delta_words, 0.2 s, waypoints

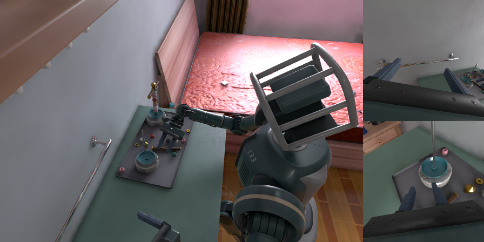R -90 914 800, -45 64 -63, -81 0 59, 41. L -134 611 263, -86 14 49, 51 16 85, 110. Base. Camera 1769, 0 68 74, 100 0 0

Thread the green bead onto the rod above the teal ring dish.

R right 35 down 11 away 14 ccw 17 B500500500
